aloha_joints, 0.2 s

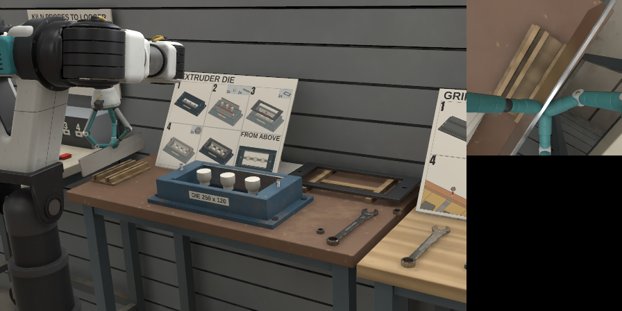R joints 79 -11 -89 67 77 -88 -7, 562 245 910, 0 -1 -100, 8 100 -1, 2, tips 0 -10 166, 3 4 167, -5 4 166. Torso joints 411. Base. Camera -872 -963 1467, 83 47 -30, 47 -88 -6
[1.372, -0.198, -1.557, 1.172, 1.350, -1.536, -0.122, 0.01, 0.000, -0.010, 0.166, 0.003, 0.004, 0.167, -0.005, 0.004, 0.166, 0.411, 0.000, 0.000, 0.000]

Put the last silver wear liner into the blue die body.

[1.404, -0.041, -1.540, 1.411, 1.400, -1.576, -0.213, 0.00, 0.000, 0.001, 0.160, -0.008, -0.005, 0.158, 0.006, -0.004, 0.158, 0.412, 0.000, 0.000, 0.000]
